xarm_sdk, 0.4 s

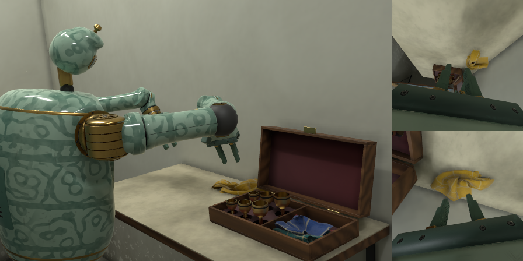R 624 -68 128, 34 -1 -94, -48 86 -18, 38. L 521 149 171, 8 -61 -79, 100 5 7, 28. Base. Camera -420 -1295 586, 58 79 -21, 79 -61 -8
right.set_servo_cartesian([624.3, -68.2, 128.3, -168.9, 16.9, -147.2])
right.set_gripper_position(293)
left.set_servo_cartesian([521.1, 149.4, 170.8, 175.1, 37.7, 89.7])
left.set_gripper_position(217)
base.move(0.0, 0.0, 0.0)

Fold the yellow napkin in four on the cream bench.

right.set_servo_cartesian([651.5, -51.8, 102.0, -173.6, 21.6, -163.3])
left.set_servo_cartesian([515.2, 160.0, 164.7, 176.7, 48.2, 89.2])
base.move(0.0, 0.1, 0.0)
